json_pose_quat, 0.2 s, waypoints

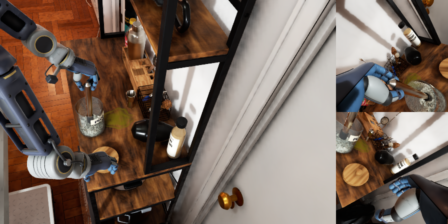R 559 -135 161, 0 0 -100, 94 33 0, 53, tips 12 7 105, 18 72 105, 4 72 105, -11 73 103. L 582 132 235, 0 0 -100, -100 0 0, 15, tips 13 -23 104, 18 -52 106, 4 -49 105, -10 -44 102. Camera 537 -520 916, 30 56 -77, 94 -33 12
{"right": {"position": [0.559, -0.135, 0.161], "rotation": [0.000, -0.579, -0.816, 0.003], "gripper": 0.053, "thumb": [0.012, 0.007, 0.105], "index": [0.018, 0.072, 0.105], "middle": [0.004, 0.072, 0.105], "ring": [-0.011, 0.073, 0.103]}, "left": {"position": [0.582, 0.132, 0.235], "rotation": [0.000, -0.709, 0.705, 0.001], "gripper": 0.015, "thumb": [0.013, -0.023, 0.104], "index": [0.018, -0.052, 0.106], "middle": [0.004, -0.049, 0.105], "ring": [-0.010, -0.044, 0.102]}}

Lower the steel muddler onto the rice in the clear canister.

{"right": {"thumb": [0.013, 0.006, 0.104], "index": [0.018, 0.073, 0.105], "middle": [0.003, 0.073, 0.105]}, "left": {"position": [0.581, 0.131, 0.229], "rotation": [-0.001, -0.707, 0.707, 0.001], "gripper": 0.001, "thumb": [0.016, -0.040, 0.099], "index": [0.017, -0.038, 0.100], "middle": [0.004, -0.047, 0.104]}}
